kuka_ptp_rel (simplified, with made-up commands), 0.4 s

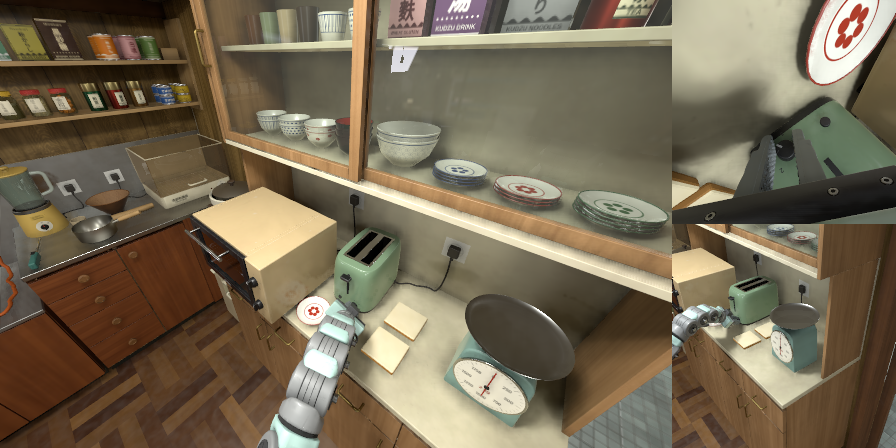R joints -15 9 -21 23 -33 -22 22, 740 373 838, 72 34 -60, -7 90 43, 22. Torso joints 356. Base. Camera 288 57 1544, 64 54 -55, 65 -76 0

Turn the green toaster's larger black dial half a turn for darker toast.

PTP_REL {A1 8.67, A2 -2.22, A3 -2.77, A4 -0.07, A5 15.00, A6 2.52, A7 -4.77}
GRIP(12.6)
